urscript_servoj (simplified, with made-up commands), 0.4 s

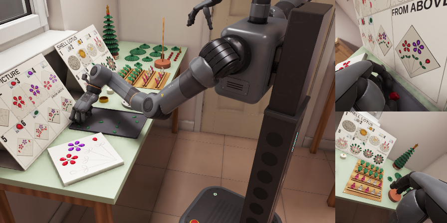R joints 69 131 -55 130 -71 56 -156, 418 -299 1096, 0 1 -100, 100 0 0, 96, tips 17 -13 122, 29 106 123, 6 107 125, -18 107 121. L joints 36 15 -20 62 -9 -102 112, 641 308 762, 8 0 -100, 8 -100 1, 11, tips 17 -27 107, 26 -66 109, 6 -44 75, -13 -40 66. Torso joints 601. Camera -251 1021 1455, 46 -73 -50, -83 -55 3
right: servoj([1.2005, 2.2909, -0.9615, 2.2621, -1.2456, 0.9782, -2.7141])
right: rq_move(0)
right: set_thumb([0.017, -0.013, 0.122])
right: set_index([0.029, 0.106, 0.123])
right: set_middle([0.006, 0.107, 0.125])
right: set_ring([-0.018, 0.107, 0.121])
left: servoj([0.6368, 0.2566, -0.3565, 1.0868, -0.1607, -1.7887, 1.9546])
left: rq_move(225)
left: set_thumb([0.017, -0.027, 0.107])
left: set_index([0.026, -0.066, 0.109])
left: set_middle([0.006, -0.044, 0.075])
left: set_ring([-0.013, -0.040, 0.066])
set_torso([0.601])

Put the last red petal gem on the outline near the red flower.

right: servoj([1.1985, 2.2845, -0.9573, 2.2588, -1.2488, 0.9820, -2.7102])
left: servoj([0.6380, 0.2548, -0.3576, 1.0761, -0.1564, -1.7822, 1.9553])
left: rq_move(247)
left: set_thumb([0.017, -0.031, 0.108])
left: set_index([0.024, -0.057, 0.109])
left: set_middle([0.006, -0.044, 0.074])
left: set_ring([-0.013, -0.041, 0.066])
